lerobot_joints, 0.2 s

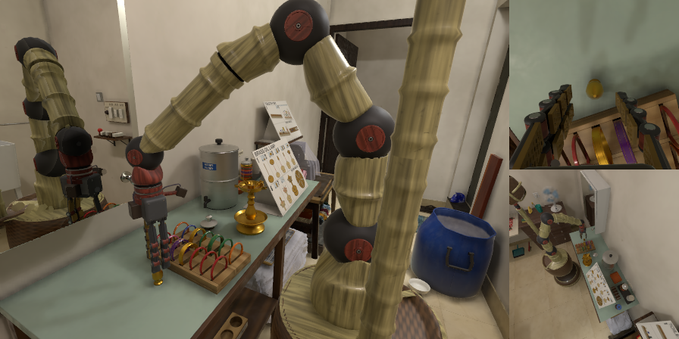R joints -17 2 25 105 0 48 -50, 491 144 84, 0 0 -100, 92 -40 0, 56. Torso joints 33. Base. Camera 8 547 501, 42 -86 -29, -89 -45 2
{"j1.pos": -17.2, "j2.pos": 1.8, "j3.pos": 24.8, "j4.pos": 105.5, "j5.pos": 0.1, "j6.pos": 47.6, "j7.pos": -49.5, "grip.pos": 42, "t1.pos": 33.2, "forward.pos": 0.0, "left.pos": 0.0, "turn_left.pos": 0.0}

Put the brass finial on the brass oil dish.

{"j1.pos": -17.2, "j2.pos": 2.9, "j3.pos": 26.4, "j4.pos": 106.0, "j5.pos": 0.1, "j6.pos": 44.1, "j7.pos": -50.0, "grip.pos": 42, "t1.pos": 33.6, "forward.pos": 0.0, "left.pos": 0.0, "turn_left.pos": 0.0}
